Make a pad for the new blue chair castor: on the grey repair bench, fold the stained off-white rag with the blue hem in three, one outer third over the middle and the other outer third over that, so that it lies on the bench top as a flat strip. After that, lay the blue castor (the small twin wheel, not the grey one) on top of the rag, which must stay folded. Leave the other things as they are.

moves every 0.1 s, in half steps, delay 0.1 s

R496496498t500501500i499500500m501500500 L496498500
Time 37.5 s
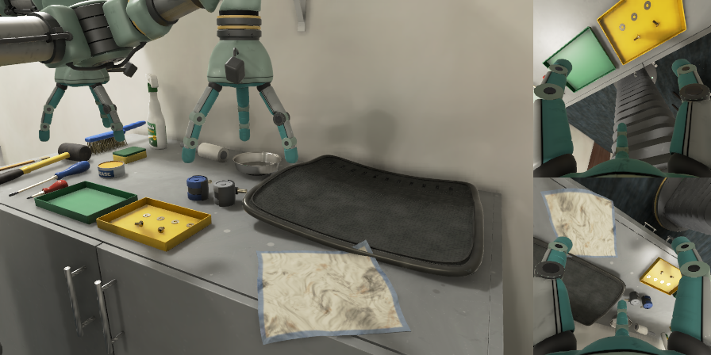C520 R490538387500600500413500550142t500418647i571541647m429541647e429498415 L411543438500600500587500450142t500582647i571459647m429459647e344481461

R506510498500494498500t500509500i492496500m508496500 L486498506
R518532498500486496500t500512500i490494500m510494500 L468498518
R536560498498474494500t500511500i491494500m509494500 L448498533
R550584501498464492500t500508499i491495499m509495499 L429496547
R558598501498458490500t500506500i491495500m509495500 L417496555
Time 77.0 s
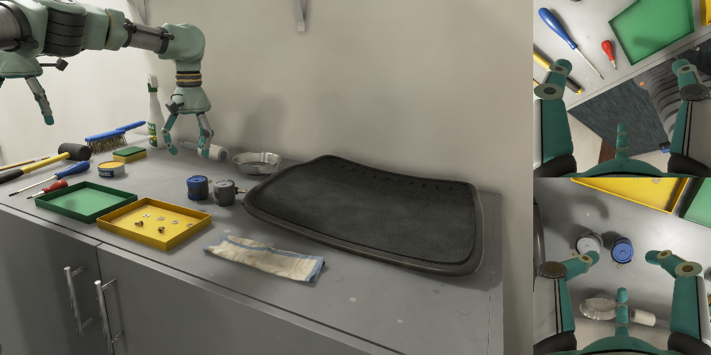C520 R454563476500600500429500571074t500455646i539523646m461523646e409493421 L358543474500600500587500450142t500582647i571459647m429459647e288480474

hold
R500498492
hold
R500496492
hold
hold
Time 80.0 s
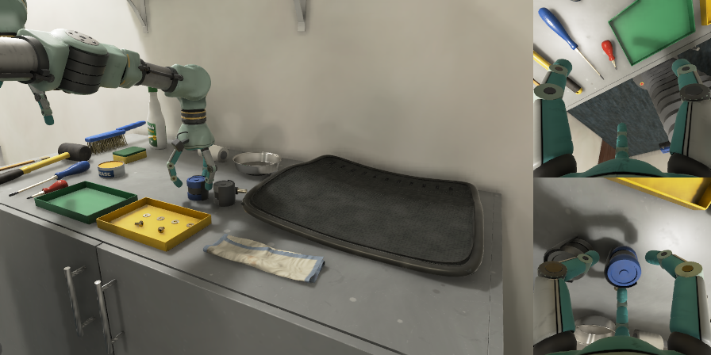C520 R455584477499600500429500571074t500455646i539523646m461523646e416509420 L358543474500600500587500450142t500582647i571459647m429459647e288480474

Rt500505500i496497500m504498500
hold
Rt500505500i496498500m504498500
Rt500505500i496498500m504498500
Rt500505500i496498500m504498500
Rt500505500i496498500m504498500
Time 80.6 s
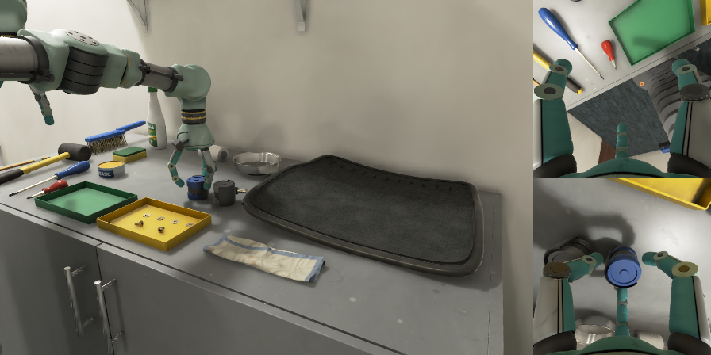C520 R455584477499600500429500571064t500461646i535520647m465520646e416509420 L358543474500600500587500450142t500582647i571459647m429459647e288480474

Rt500505500i496498500m504498500
Rt500505500i496498500m504497500
Rt500500501i496497500m499500500
Rt500501500i499499500m501499500
Rt500507497i491495497m509494497
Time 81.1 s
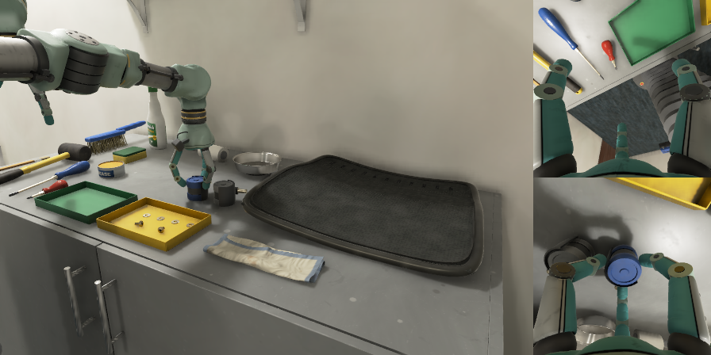C520 R455584477499600500429500571055t500466647i530517647m468519647e416509420 L358543474500600500587500450142t500582647i571459647m429459647e288480474

Rt500514495i484491494m518490494
Rt500517494i479488492m522487492
Rm520489493
Ri480489492
hold
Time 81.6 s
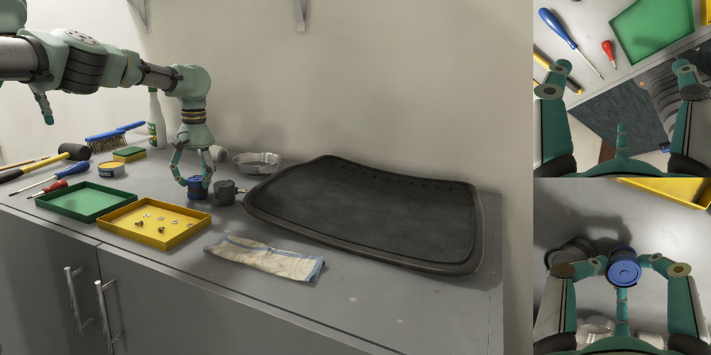C520 R455584477499600500429500571049t500469646i529516646m471517646e416509420 L358543474500600500587500450142t500582647i571459647m429459647e288480474

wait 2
R498476492
R498452492
R502420490
R506402482500502500500
R521406454500518500500
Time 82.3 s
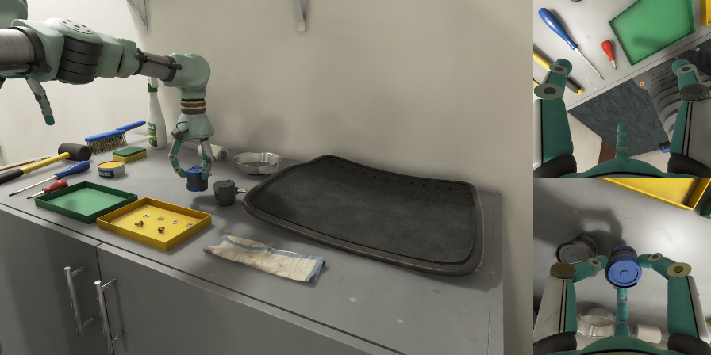C520 R455578477499600500429500571049t500469646i529516646m470517646e414504421 L359543474500600500587500450142t500582647i571459647m429459647e288480474

R535424424500536500500m520491493e474430502
R553452395500554500500
R565476377500562500500
R572492365498568500500
R576496363498570500500
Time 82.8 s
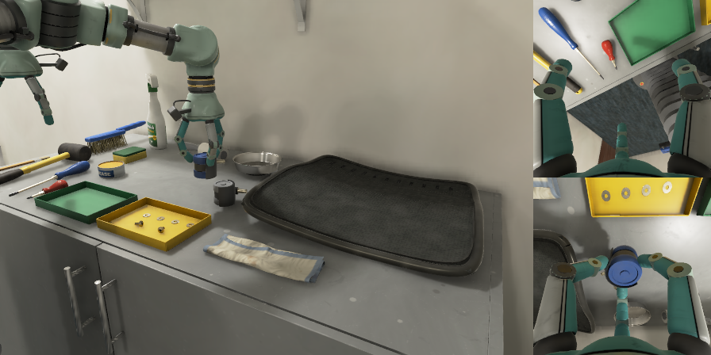C520 R465564459500600501455499589049t500469646i529516646m471517646e407490421 L358543474500600500587500450142t500582647i571459647m429459647e288480474

R574496363498570500500e534488490
R574496363500568500500e544492489
R574502363500566500500e552494485
R574508363500564500500
R574518365500560500500
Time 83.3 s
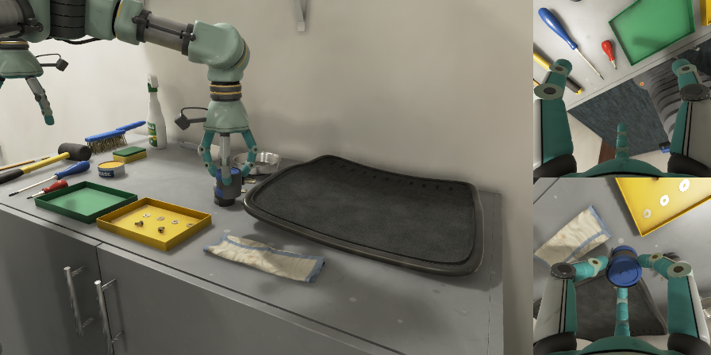C520 R481564430499600501505499600049t500469646i529516646m471517646e413486420 L358543474500600500587500450142t500582647i571459647m429459647e288480474

R572528367498556500500
R561544385498546500500
R547554409498536500500e560542481
R527554444500522500500
R512542472
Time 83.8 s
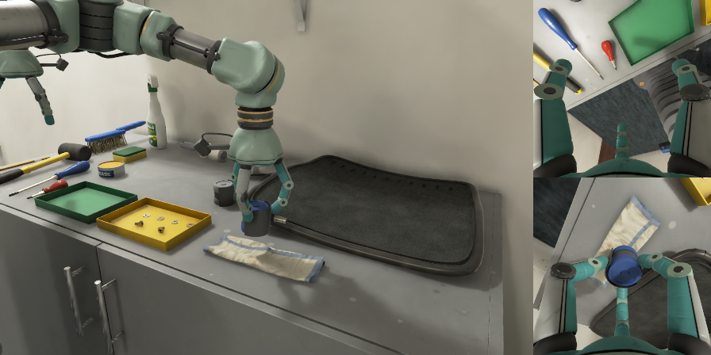C520 R494572407499600500538500592049t500469646i529516646m471517646e427491415 L359543473500600500587500450142t500582647i571459647m429459647e288480474

R502522492500502498500
R498508498
Ri479490492m521491493
hold
hold
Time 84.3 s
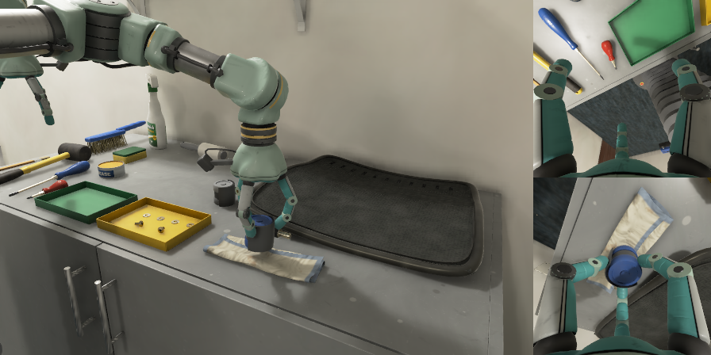C520 R496578404500600500542500591049t500469646i529516646m471517646e430495415 L359543474500600500587500450142t500582647i571459647m429459647e288480474

hold
hold
R498496500
R500498504
hold
hold
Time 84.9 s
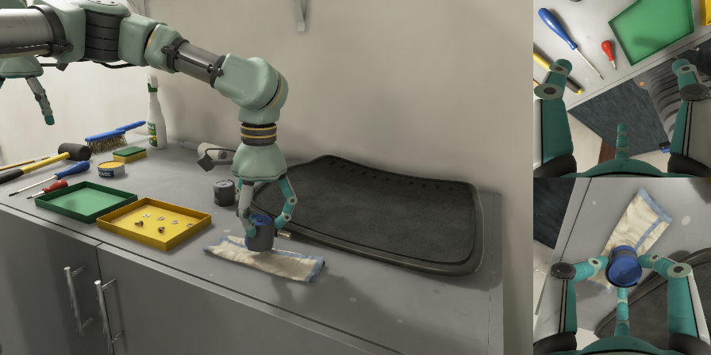C520 R496578405500600500542500591049t500469646i529517646m471517646e430495415 L359543474500600500587500450142t500582647i571459647m429459647e288480474

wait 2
R498504496
R498514496
R496520496
R498520496
R498518498
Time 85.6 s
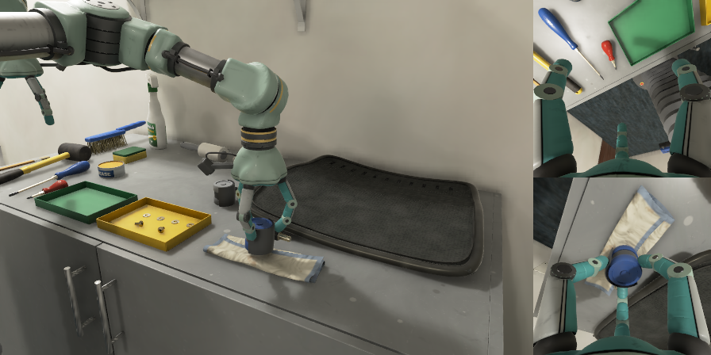C520 R496579405500600500542500591049t500469646i529517646m471517646e430497415 L359543473500600500587500450142t500582647i571459647m429459647e288480474

R498514498
R498508498
Rm521492492
R498500498
hold
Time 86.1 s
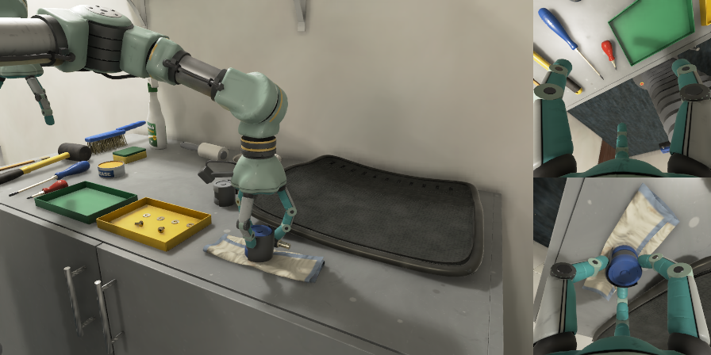C520 R496583405500600500542500591049t500469646i529517646m471518646e430500415 L359543474500600500587500450142t500582647i571459647m429459647e288480474

hold
hold
Rt500507498i489494497m510495497
Rt500501500i499500500m500500501
Rt500498500i501501500m499501500
Rt500497500i502501500m498501500
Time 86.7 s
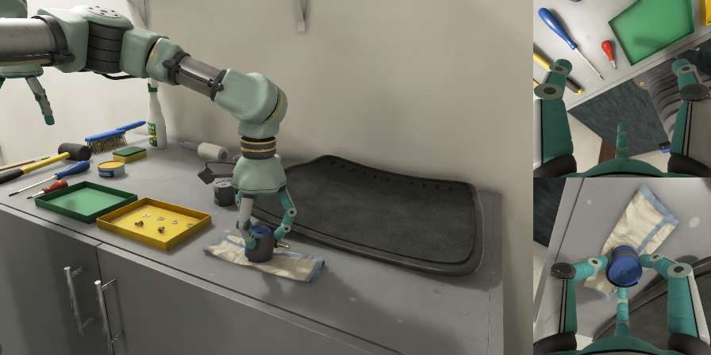C520 R496583405500600500542500591051t500469646i530518647m470518647e430500415 L359543474500600500587500450142t500582647i571459647m429459647e288480474

Rt500496500i503501500m497502500
Rt500491500i507503500m493504500
Rt500491500i506503500m492504500
Ri505503500m495502500
hold
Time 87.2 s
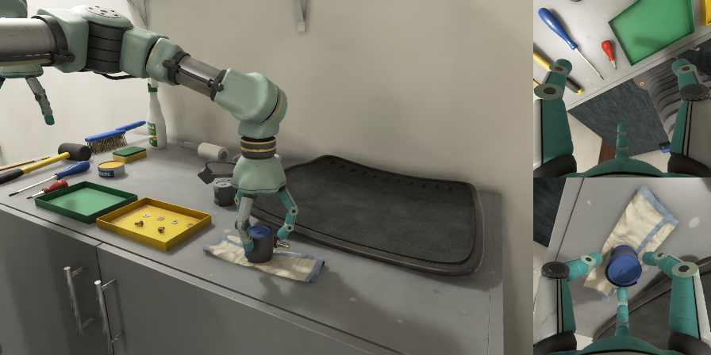C520 R495583405500600500542500591068t500459646i536521647m463522646e430500415 L359543474500600500587500450142t500582647i571459647m429459647e288480474

Rt500498500
hold
hold
R500484496
R500468496
R500448498
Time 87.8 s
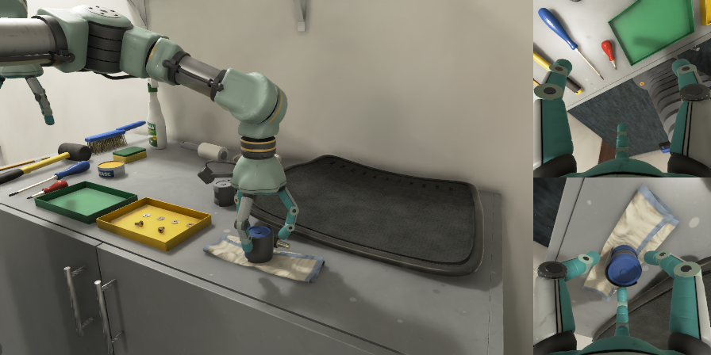C520 R495583405500600500542500591071t500456646i538522647m462522646e430499415 L359543474500600500587500450142t500582647i571459647m429459647e288480474

R498434498
R498416498e494444496
R498400498e496432492
R498390498
R498390498
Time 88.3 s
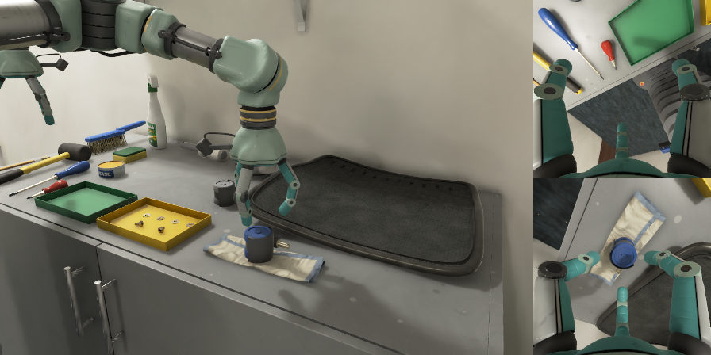C520 R496569405500600500542500591071t500456646i538522647m462522646e429489414 L359543474500600500587500450142t500582647i571459647m429459647e288480474

R498410496
R500436496
R500464498
hold
R500494498
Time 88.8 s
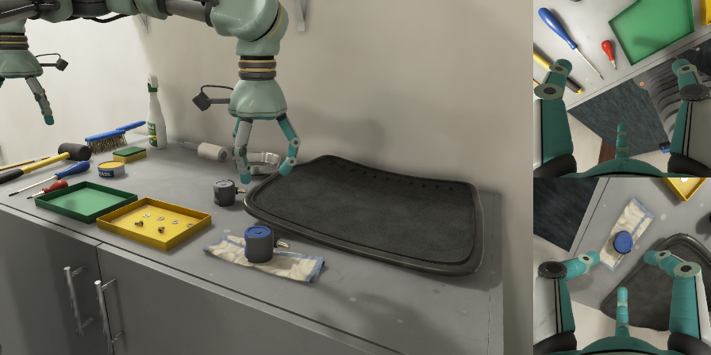C520 R495551405500600500542500591071t500456646i538522647m462522646e427478412 L359543473500600500587500450142t500582647i571459647m429459647e288480474

hold
hold
hold
hold
hold
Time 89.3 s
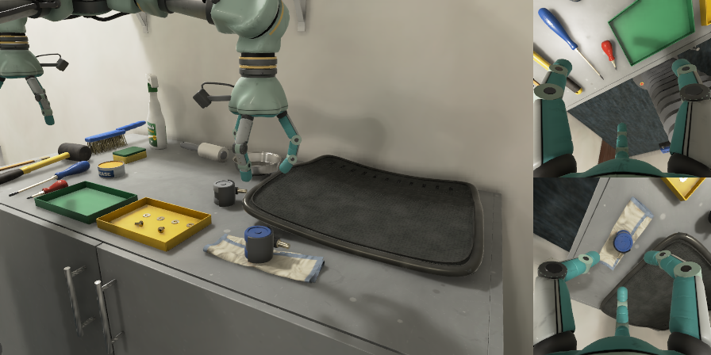C520 R496551405500600500542500591071t500456646i538522647m462522646e427478412 L359543474500600500587500450142t500582647i571459647m429459647e288480474

hold
hold
hold
hold
hold
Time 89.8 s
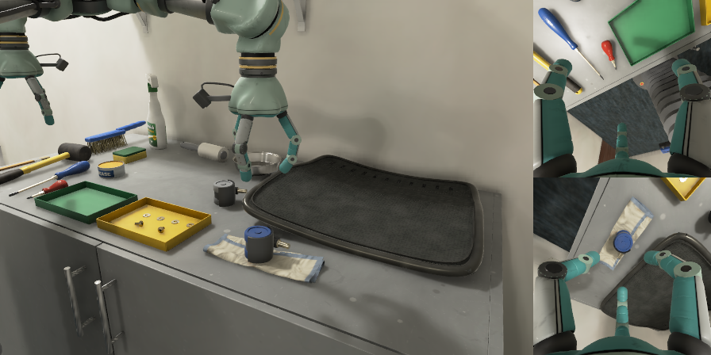C520 R496551405500600500542500591071t500456646i538522647m462522646e427478412 L359543473500600500587500450142t500582647i571459647m429459647e288480474

done
